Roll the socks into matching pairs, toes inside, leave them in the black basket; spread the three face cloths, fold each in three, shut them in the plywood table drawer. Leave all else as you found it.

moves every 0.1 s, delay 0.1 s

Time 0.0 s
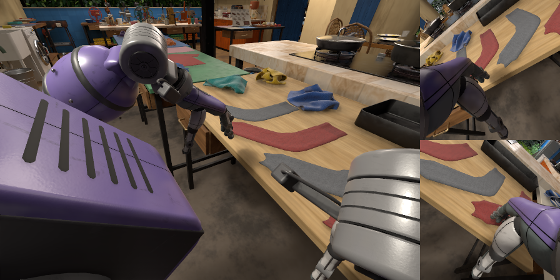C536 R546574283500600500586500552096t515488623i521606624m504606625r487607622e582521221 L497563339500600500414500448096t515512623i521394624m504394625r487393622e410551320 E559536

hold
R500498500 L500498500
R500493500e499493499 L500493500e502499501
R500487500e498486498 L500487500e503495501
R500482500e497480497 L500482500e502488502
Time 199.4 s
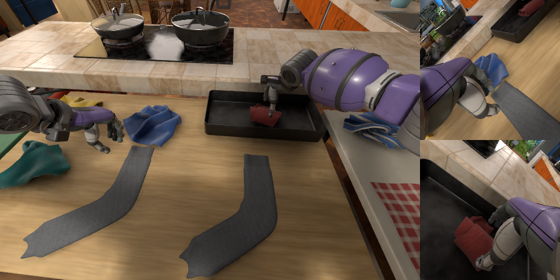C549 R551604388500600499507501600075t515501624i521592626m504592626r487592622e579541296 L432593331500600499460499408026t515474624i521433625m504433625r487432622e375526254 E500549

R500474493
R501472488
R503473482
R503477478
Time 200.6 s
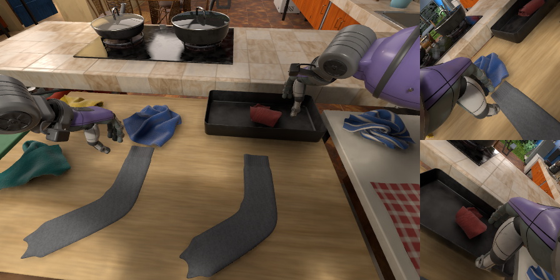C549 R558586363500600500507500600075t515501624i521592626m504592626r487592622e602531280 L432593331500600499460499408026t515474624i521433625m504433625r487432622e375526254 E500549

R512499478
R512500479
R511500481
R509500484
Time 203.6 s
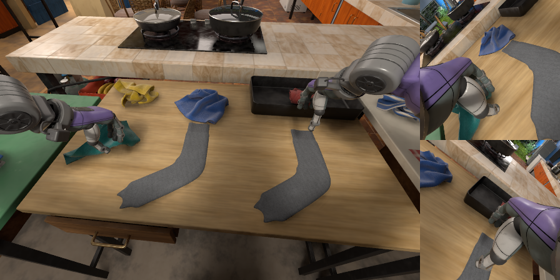C549 R565586350500600500506500600075t515501624i521592626m504592626r487592622e612530267 L432593331500600500460500408026t515474624i521433625m504433625r487432622e375526254 E500549

hold
hold
R502502502t500508501i500496500m500495500r500495500 L507500499500502500500t500502500i500498500m500497500r500498500
R504503505t500513501i500490500m500489500r500489500 L514500498500503500500
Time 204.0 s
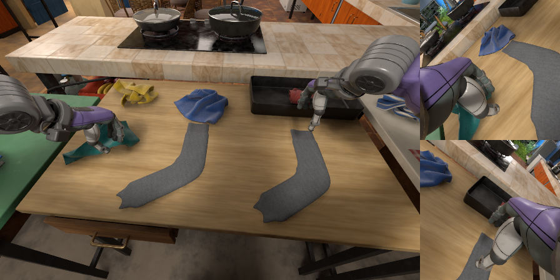C549 R565586350500600500506500600075t515501624i521592626m504592626r487592622e612530267 L432593331500600500460499408026t515474624i521433625m504433625r487432622e375526254 E500549

R505504506t500513500i500489500m500488500r500488500 L518501497500504500500
R506505506t500509500i500489500m500488500r500488500 L519501496500504500500
R506506506t500509500i500489500m500488500r500488500 L520501496500504500500
R506505507500501500500t500509500i500489500m500494500r500495500 L523501496500505500500
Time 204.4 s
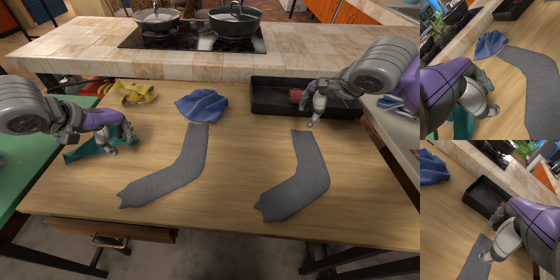C549 R567587352500600500506500600049t515515625i521580626m504579626r487579622e611531268 L439594330500600500455499410030t515475624i521431625m504430625r487431622e376526257 E500549

R507506508t500504500i500494500m500495500r500495500 L525502496500506500500
R507506508t500504500i500497500 L526502495500506500500
R507507508t500503499i500497499m500497499 L527502494500506499500e509498516
R507507508t501510498i500494499m500496499 L527503493500506499500e509495516
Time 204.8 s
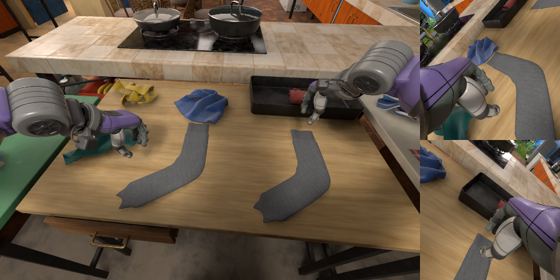C549 R570590356500600500507500600032t515523625i521570626m504570626r487571622e610532269 L451594327499600500447499415030t515475624i521431625m504430625r487430622e380526265 E500549

R507508508500501500500t500501500i501500500m500499500 L528503493500507500500e510498517
R507508508i500502500m500501500 L530503493500507500500e512500519
R507507508 L530504492500507500500
R506508508i500501500m500501500 L530504492500507500500
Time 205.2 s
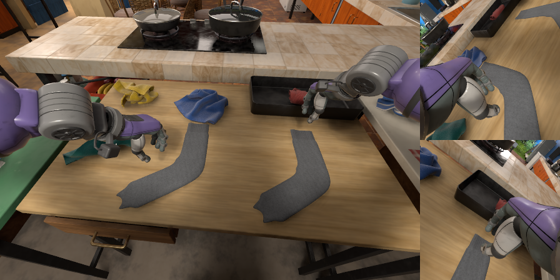C549 R573593359500600499508501600027t515526624i521568625m504569625r487570622e609533271 L462595325500600500440500420030t515475624i521431625m504430625r487430622e384525271 E500549

R506507508501501500500 L531503492500507499500
R506509508 L531505491500508499500
R505509508 L531505490500507500500
R505509507 L532505490501507500500e520503520
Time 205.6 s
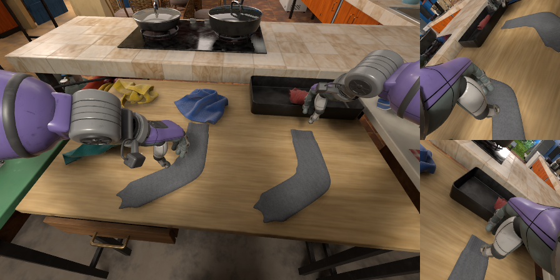C549 R575596362500600500509500600029t515525625i521569625m504570625r487570622e608535272 L475597321500600500431500427030t515475624i521431625m504430625r487430622e391526280 E500549

R505508507 L532505489501506499500e521504519
R504508507 L534505487500505499500e524506520
R504508507499501500500 L535506486500505499500
R504506508 L536505486501505499500
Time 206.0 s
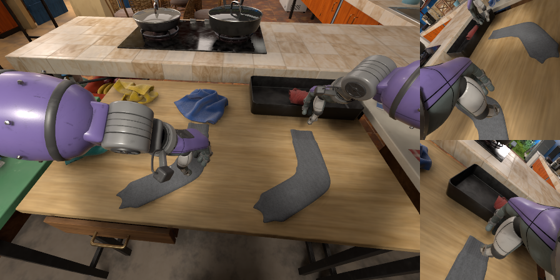C549 R577600366500600500509500600030t515525625i521569625m504570625r487570622e606536274 L490600316500600500425500434030t515475624i521431625m504430625r487430622e400528288 E500549

R504506508 L535507484501504499500
R503506507 L535507484500504499500
R503507506 L533507484500505500500e530509515
R503507506499500500500 L532508484501505499500e530508513
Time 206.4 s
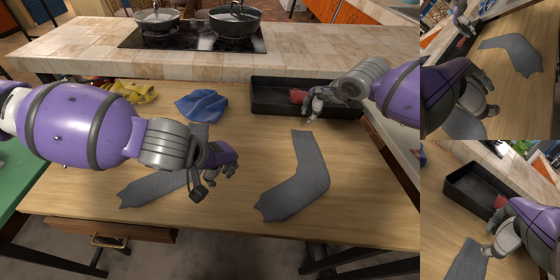C549 R579603369499600499510501600030t515525625i521569625m504570625r487570622e604537277 L505602309502600501421502439030t515476624i521431625m504430625r487430622e412534296 E500549

R503508506 L530509486501504499500e528512510
R503508505 L527509487500504499500e526513508
R502508504 L525509488500505499500
R501508503 L521509490501504500500
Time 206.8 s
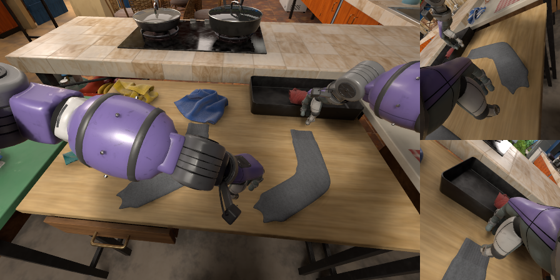C549 R580607371499600498510502599030t515525625i521569625m504570625r487570622e602539279 L519606303502600501417503445030t515476624i521431625m504430625r487430622e425538301 E500549

R501509503 L519510490501504500500
R502510502499500500500 L516511492500504499500
R501510501 L514510494500503499500
R500511501 L511511495500503499500
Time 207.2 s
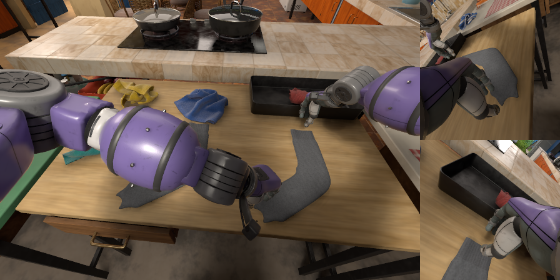C549 R581610372499600497510503599030t515525625i521569625m504570625r487570622e600541280 L527610299503600502413503450030t515476624i521431625m504430625r487430622e433543302 E500549

R500514500 L508513496
R500515500 L505516498
R500516500 L504517498e507510498
R500516500 L504516499
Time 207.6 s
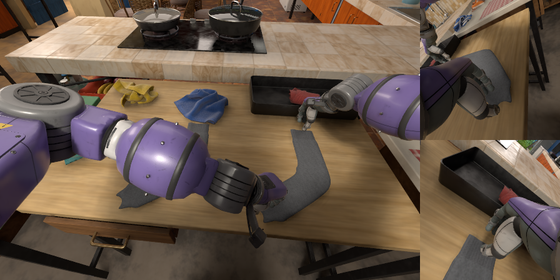C549 R581616373499600497510503599030t515525625i521569625m504570625r487570622e599543281 L531616297504600502412504452030t515476624i521431625m504430625r487430622e437548302 E500549

R500511500 L502510500
hold
hold
hold
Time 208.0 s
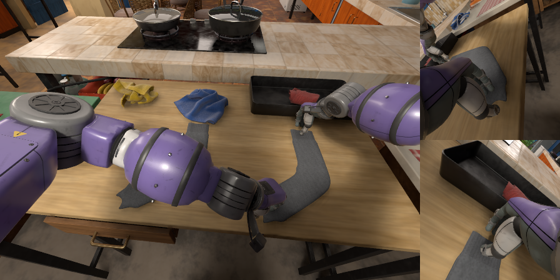C549 R581621373499600497510503599030t515525625i521569625m504570625r487570622e598546282 L532621297504600502412504452030t515476624i521431625m504430625r487430622e438551301 E500549

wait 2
R500501500 L501501500
R500503499 L501503500
R500505498 L501505501
R500505498 L502505501
R500504499 L502505500
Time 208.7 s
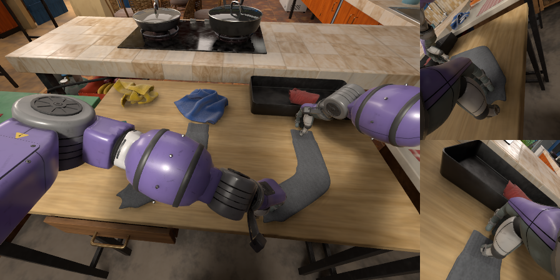C549 R581622372499600497510503599030t515525625i521569625m504570625r487570622e598546282 L532622297504600502412504452030t515476624i521431625m504430625r487430622e438552301 E500549

R500504500
L499504500
Rt501499500 L499503501m501500500
Lt501500500
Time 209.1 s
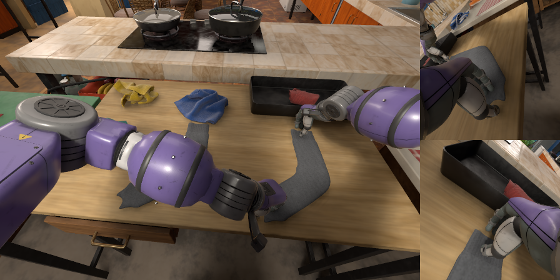C549 R581623372499600497510503599029t515525624i521569625m504570625r487570622e598547282 L533623297504600502412504452030t514476624i521431625m504430625r487430622e439552301 E500549

R500503499
L500502500t501500501
hold
hold
Lt502499500
Rt501498500
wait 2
R500502499t500504500i500496500m500495500r500495500 Lt501494500i500505500m500505500r500506500
R500502498 L501502501
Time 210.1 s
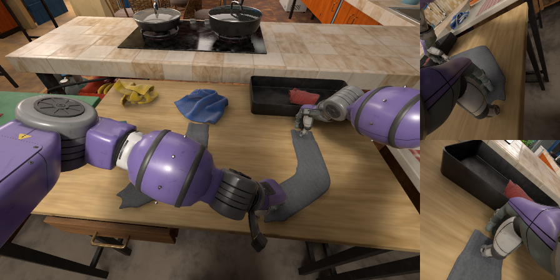C549 R581623372499600498510503599030t515524624i521569625m504570625r487570622e598547282 L533622297504600502412504452030t514476625i521431625m504430625r487430622e439552301 E500549

R500503497i500496500m500495500r500494500 L502502502i500505500m500505500r500506500
R500502496t500504500i500496500m500495500r500494500 L503502502t500494500i500505500m499505500r500506500
R500502496i500496500m500495500r500494500 L503502502t500494500i500505500m499505500r500506500
R500503497t500503500i500495500m500495500r500494500 L503502502t500493500i500506500m500505500r500506500
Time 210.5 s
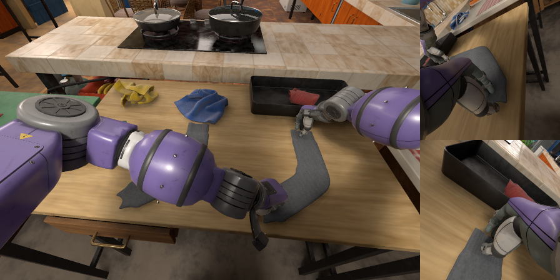C549 R581623371499600497510503599020t515529624i521565625m504563625r487563622e599546281 L533622298504600502412504452020t515471625i521437626m504437625r487438622e440552301 E500549

R500503497t500503500i500495500m500495500r500494500 L503502502t500492499i500506500m500505500r500506500
R500503496i500495500m500495500r500494500 L503502502t500492499i500506500m500505500r500506500
R500503496t500503501i500495500m500495500r500494500 L502502502t500493500i500506500m500505500r500506499
R500503496t500503501i500494500m500495500r500494500 L502502501t500495500i500506500m500505500r500506499
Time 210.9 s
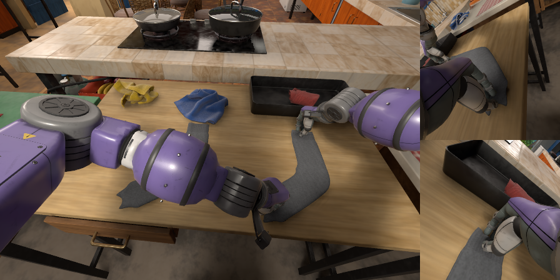C549 R581623370499600498510502599010t515533624i521560626m504557625r487555622e599546280 L535622298504600502412504452005t515463625i521444626m504443625r487446622e441552301 E500549

R500503497t500503501i500494500m500495500r500494500 L502502501t500495500i500506499m500505500r500505500
R500503498t500504500i500494500m500494500r500495499 Lt500494499i500506498m500505500
Rt500505500i500494499m500494500 Lt500493499m500505500
Rt500506499i500493498 L499503500t501496498i500502499m500501499
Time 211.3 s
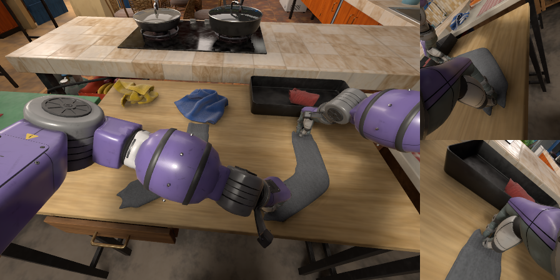C549 R581622369499600497510503599000t515537625i521554626m504551626r487548622e600546280 L536622299504600502412504452000t515459625i521450625m504450625r487452622e442552302 E500549

Rt500504499i499496499m500498499 Lt502490496i499506498m500501499
Rt501509497i499493498m501496498 Lt503485494i499509497m501502498
Rt501515495i499490496m501494497 Lt502484494i499510496m501504498
Rt501518494i499488496m501493497
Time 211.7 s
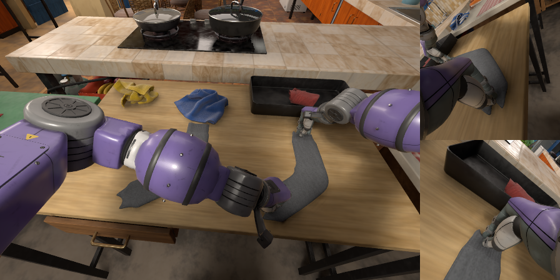C549 R581622369499600497510503599000t515537625i521552626m504549626r487547621e600546280 L536623299504600502412505452000t513457624i521450626m504451625r487453622e442552301 E500549

hold
hold
hold
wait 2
R500498499 L499497500
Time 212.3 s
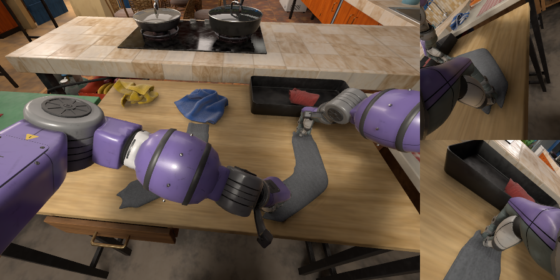C549 R581622369499600497510503599000t515538625i522551626m504549626r487547621e600546280 L536623299504600502412505452000t514456624i522450625m504451625r487453622e442552302 E500549

R500492499 L499491500
R499487501 L499486500
R498484500 L498484500
R497482500 L497482500
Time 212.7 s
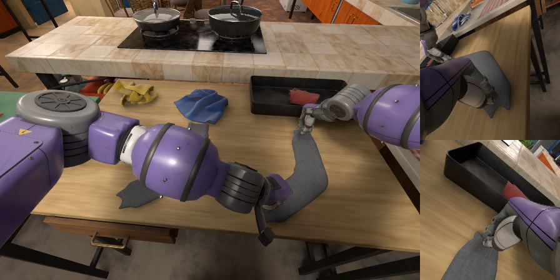C549 R580618369499600497510503599000t515538625i522551626m504549626r487547621e601545279 L535618299504600502412504452000t514456624i522450626m504451625r487453622e441550302 E500549

R497481500 L496481500
R494481501 L495481501t502492497i499505498m500501499r500496500e496483503
R493482501 L494482502
R491481502 L492481502t502491497m500502499
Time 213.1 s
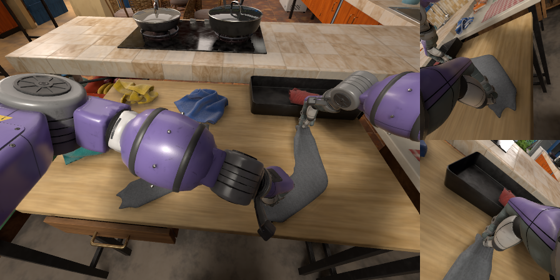C549 R578609369499600497510503599000t515538625i522551626m504549626r487547621e602540278 L533609299504600502412504452000t514456624i522449626m504450625r487450622e438542303 E500549

R490482503 L490482502t501495499i499504499m500501500r500499500
R488481504 L488482504t501497499i499503499
R487483504 L486483504t501499499i499502499m499500500
R485484505 L485484505t501499499i500502499
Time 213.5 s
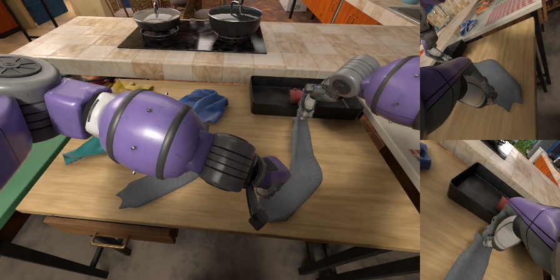C549 R574602370499600497510503599000t515538625i522551626m504549626r487547621e602538279 L528602300504600502412504452000t514457624i521449626m504450625r487449622e434538303 E500549

R484486505 L485486505t501498499
R484487505 L485487505m501500500
R485489505 L486489505t501497499i500499500m501500500e486485496
R487491505 L487491505i500498500
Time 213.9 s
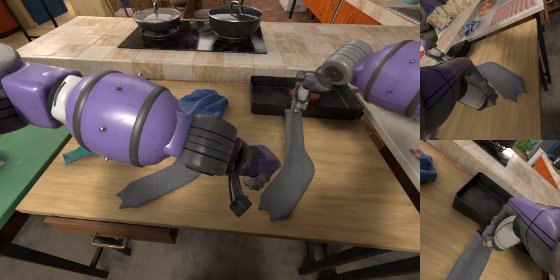C549 R567596372499600497510503599000t515538625i522551626m504549626r487547621e599536282 L522596302504600502412504452000t513459624i521451625m504450625r487449622e426532302 E500549

R489492504 L489492504
R494496502 L493496502
hold
R500500500
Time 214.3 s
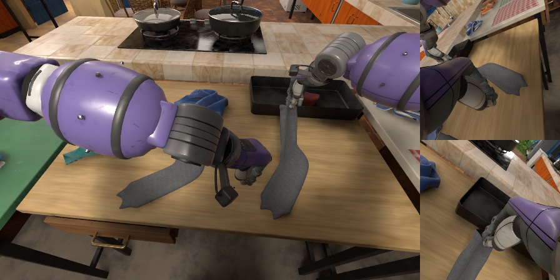C549 R563593374499600497510503599000t515538625i522551626m504549626r487547621e597535285 L518593304504600502412504452000t513459624i521451625m504450625r487449622e422528300 E500549

Li501498500
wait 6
Lt501497499
hold
hold
Lm500501500
hold
Lt500497499
Lt500498499i501497501
hold
Li500498500
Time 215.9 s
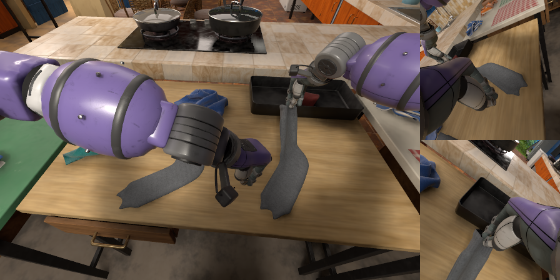C549 R563593374499600497510503599000t515538625i522551626m504549626r487547621e597535285 L518593304504600502412504452000t513459624i522451625m504450625r487449622e422528300 E500549

Lt500497499
Lt500496499
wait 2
Lt501497498
Lt501497498
hold
Lt501496499i501498500
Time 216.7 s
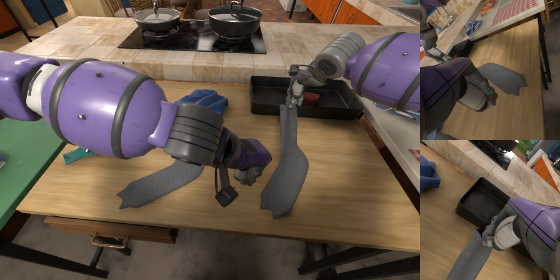C549 R563593374499600497510503599000t515538625i522551626m504549626r487547621e597535285 L518593304504600502412504452000t513459623i522451625m504450625r487449622e422528300 E500549

L504502501500498500500t500501500i502490502m500496500r500495500
L510503501500496500500t500513501i501483502m500487501r500488500
L514504502500495501500t500521501i501477502m500483501r500484500
L515506502500494501500t500519500i500481499m500482500r500483500
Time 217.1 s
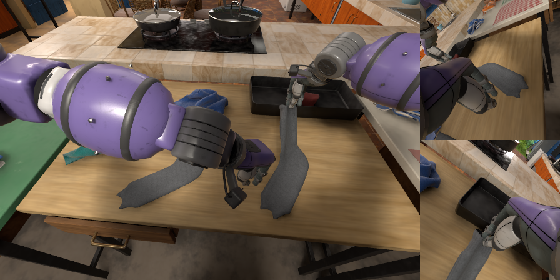C549 R563593374499600497510503599000t515538625i522551626m504549626r487547621e597535285 L521594304504600502414504449010t513466624i523441627m504442626r487441622e424530301 E500549

L516508502500493501500i499489498
L516509502500493500500t501503500
L516510502499493500500
L516512502500492501500i499500500m500499500
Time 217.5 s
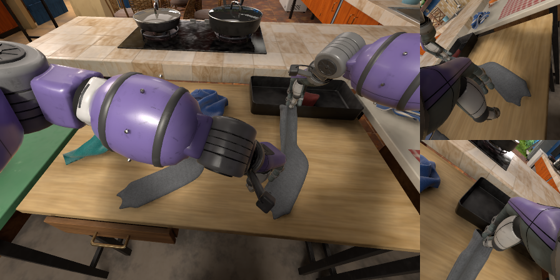C549 R563593374499600497510503599000t515538625i522551626m504549626r487547621e597535285 L528598305502600501421502439039t514480624i522426625m504428625r487427622e435535304 E500549

L517514502500491501500e524511503
L516515502500491500500e522510502
L515516501500491500500t501499500i500501500e521513500
L513516501500492501500
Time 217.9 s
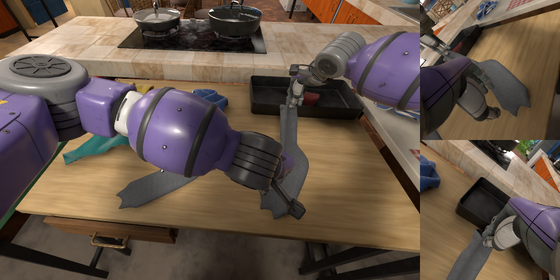C549 R563593374499600497510503599000t515538625i522551626m504549626r487547621e597535285 L535604306501600501428501430039t514480624i521426626m504427625r487427622e443538304 E500549

L512517501499492501500
L511518501499491500500
L510517500500493500500
L509517499500495501500
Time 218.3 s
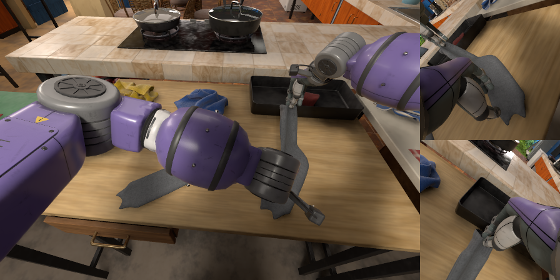C549 R563593374499600497510503599000t515538625i522551626m504549626r487547621e597535285 L540611306500600500438500422038t515480624i521427626m504427625r487427622e451545303 E500549

L508517500
L506517500500499500500
L504516500e506508497
L503514500e505505498
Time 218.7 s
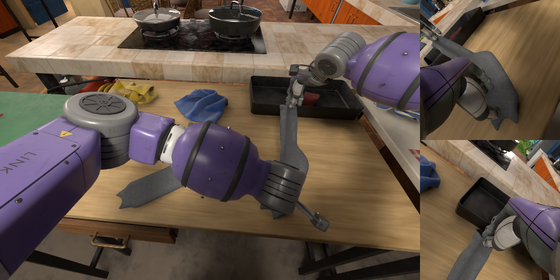C549 R563593374499600497510503599000t515538625i522551626m504549626r487547621e597535285 L543619306499600499441499419038t515480624i521427626m504427625r487427622e456551302 E500549

L502508500
hold
L500500500
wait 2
L500501500
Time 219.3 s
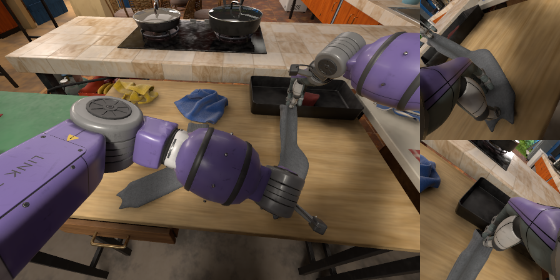C549 R563593374499600497510503599000t515538625i522551626m504549626r487547621e597535285 L544622306500600500441499420038t515480624i521427626m504427625r487427622e457552301 E500549

L500502500
L500503500
L500503500
L500503500
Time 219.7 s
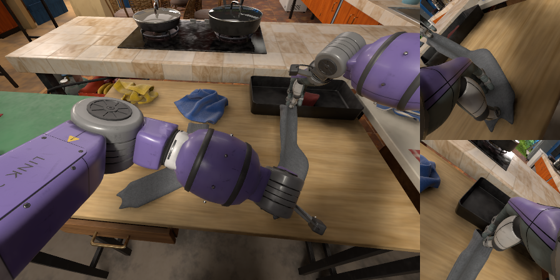C549 R563593374499600497510503599000t515538625i522551626m504549626r487547621e597535285 L544622306500600500441500420037t515480624i521427625m504427625r487427622e458553301 E500549

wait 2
Li499500500
hold
Lm500499500
Li500499500
hold
Lt500498500i500502500m500501500r500503500
L500503501t500495500i500504500m500504500r500505500
L501503502r500505500
L501502502t500496500i500504500m500504500r500505500
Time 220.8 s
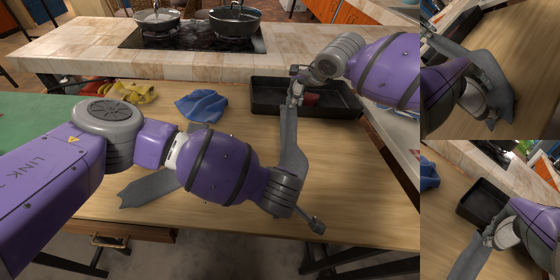C549 R563593374499600497510503599000t515538625i522551626m504549626r487547621e597535285 L544622306500600500441500420034t515478624i521429625m504429625r487430622e458553301 E500549

L501502502t500496500i500504500m500504500r500505500
L501503502t500496500i500504500m500504500r500505500
L501503502t500496500i500504500m500504500r500505500
L501502502t500495500i500504500m500504500r500505500
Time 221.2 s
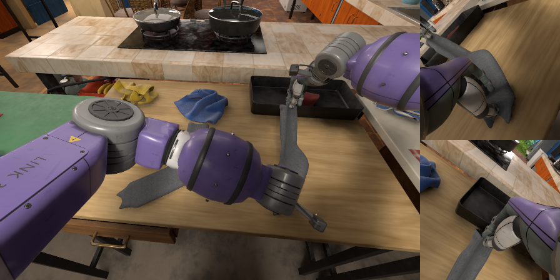C549 R563593374499600497510503599000t515538625i522551626m504549626r487547621e597535285 L545622307500600500441500420025t515474624i521433625m504434625r487436622e458553301 E500549

L501503503t500495500i500504500m500504500r500506500
L501503503t500495500i500504500m500504500r500506500
L501502502t500495500i500504501m500504501r500506500
L501502502t500495500i500504501m500504501r500506500
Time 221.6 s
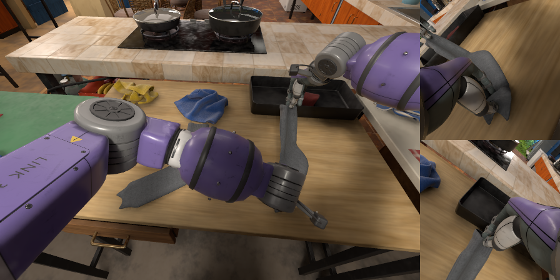C549 R563593374499600497510503599000t515538625i522551626m504549626r487547621e597535285 L545622308500600500441500420015t515469625i521438625m504439625r487443622e459553301 E500549

L501503503t500495500i500505500m500505500r500506500
L501503503t500495500i500507500m500505500r500506500
L501503502t500494500i500506500m500505500
L500503501t501494500i500506500m500505500
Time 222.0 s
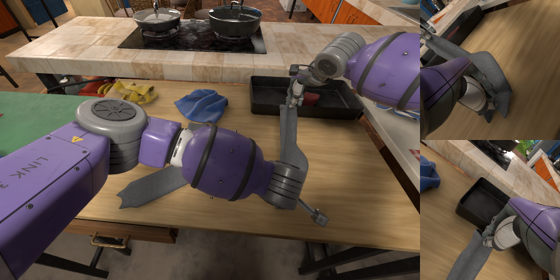C549 R563593374499600497510503599000t515538625i522551626m504549626r487547621e597535285 L546622310500600500441500420003t514463625i521446626m504446625r487451622e459553301 E500549

Lt501492499i500507498m500505499
L499503500t501496499m500506500
Lt501492497m500502499
Lt502483494i499509497m500504498
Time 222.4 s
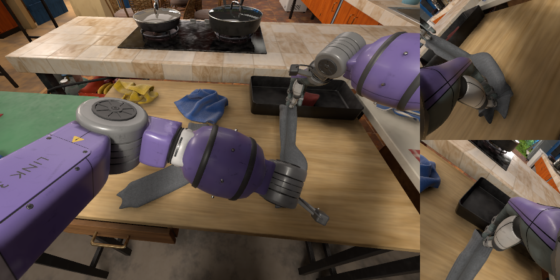C549 R563593374499600497510503599000t515538625i522551626m504549626r487547621e597535285 L547622310500600500441500420000t514463626i521450625m504450626r487452622e460553301 E500549

Lt503474491i499513495m501505497
Lt503472489i498514494m501506497
hold
Li494512495
hold
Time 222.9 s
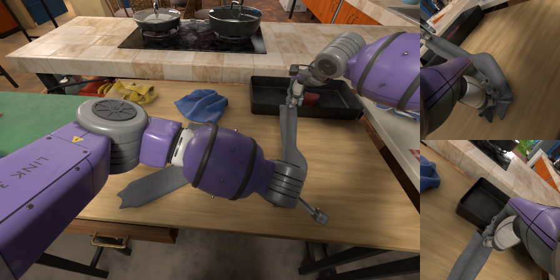C549 R563593374499600497510503599000t515538625i522551626m504549626r487547621e597535285 L546622310500600500441499420000t514460625i526453625m505449626r487452622e460553301 E500549

Lt504475490
Li500513494
hold
hold
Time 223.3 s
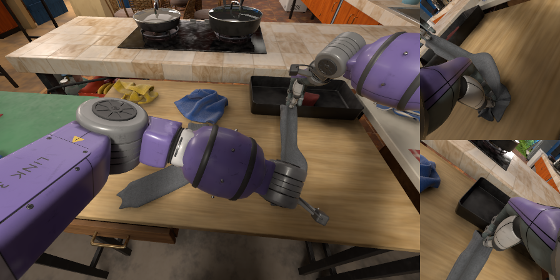C549 R563593374499600497510503599000t515538625i522551626m504549626r487547621e597535285 L546622310500600500441500420000t511460625i521458622m505449626r487452622e460553301 E500549

Li498504498m500508496
Li498503499
hold
L499501500i499505497
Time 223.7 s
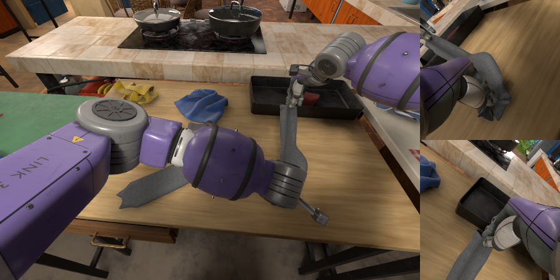C549 R563593374499600497510503599000t515538625i522551626m504549626r487547621e597535285 L546622310500600500441500420000t511459625i520459622m504448626r487452622e460553301 E500549

R499500501 L499496500e497504499
R498500501 L499490501e494507499
R497500500 L498484501
L497482500
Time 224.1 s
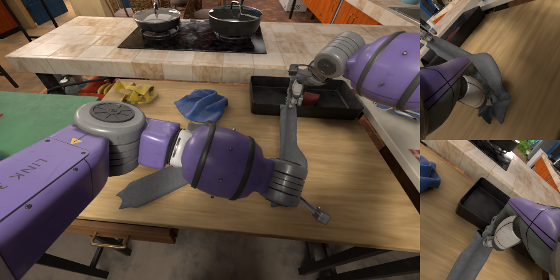C549 R563593374499600497510503599000t515538625i522551626m504549626r487547621e597535285 L546620310499600500441499420000t510457624i520458622m504447626r487452622e458554300 E500549

R498500500 L497481500501501500500
R498501500 L496481500500503500500
L494482500500505500500
R499500501 L493482500500508500500
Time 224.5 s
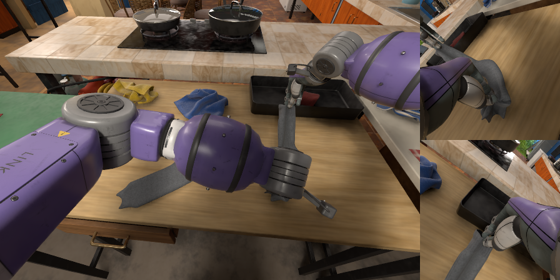C549 R562593374499600497510503599000t515538625i522551626m504549626r487547621e596535285 L545612310500600500439500421000t510457624i520458622m504447627r487452622e456551302 E500549

L492482501500509500500
R499500502 L490482501500509500500
R499499503 L488484501500509500500e483483503
R499499503 L486484501500509500500
